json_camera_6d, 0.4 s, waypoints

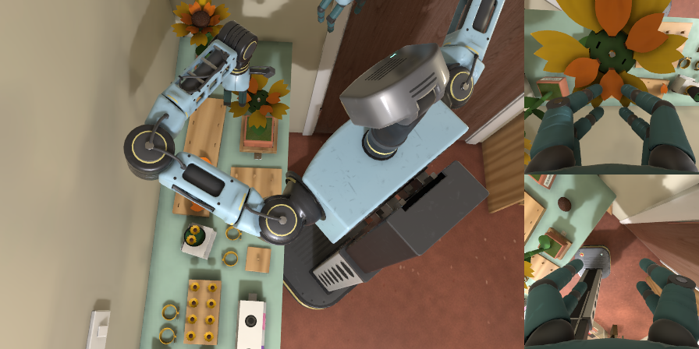R 199 -412 1104, -1 29 96, 79 -59 19, 74, tips 19 -45 131, 19 45 131, -19 45 131, -19 -45 131. L -70 -208 1123, -8 33 94, -3 94 -34, 23, tips 19 20 131, 19 -20 131, -19 -19 131, -19 19 131. Base. Camera 1284, 0 -30 -95
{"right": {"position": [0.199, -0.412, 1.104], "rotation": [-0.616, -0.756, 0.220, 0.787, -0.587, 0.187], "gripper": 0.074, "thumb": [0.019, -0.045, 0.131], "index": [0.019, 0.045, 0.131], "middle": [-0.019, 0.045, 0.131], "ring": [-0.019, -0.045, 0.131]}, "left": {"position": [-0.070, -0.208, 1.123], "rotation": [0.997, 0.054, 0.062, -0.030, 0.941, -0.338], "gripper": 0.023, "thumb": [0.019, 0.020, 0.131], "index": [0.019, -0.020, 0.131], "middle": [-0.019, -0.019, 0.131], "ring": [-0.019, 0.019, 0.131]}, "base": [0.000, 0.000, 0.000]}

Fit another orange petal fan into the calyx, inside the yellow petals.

{"right": {"position": [0.199, -0.412, 1.104], "rotation": [-0.616, -0.756, 0.220, 0.787, -0.587, 0.187], "gripper": 0.075, "thumb": [0.019, -0.046, 0.131], "index": [0.019, 0.046, 0.131], "middle": [-0.019, 0.046, 0.131], "ring": [-0.019, -0.046, 0.131]}, "left": {"position": [-0.069, -0.209, 1.123], "rotation": [0.997, 0.054, 0.062, -0.030, 0.941, -0.338], "gripper": 0.021, "thumb": [0.019, 0.019, 0.131], "index": [0.019, -0.019, 0.131], "middle": [-0.019, -0.019, 0.131], "ring": [-0.019, 0.019, 0.131]}, "base": [0.000, 0.000, 0.000]}
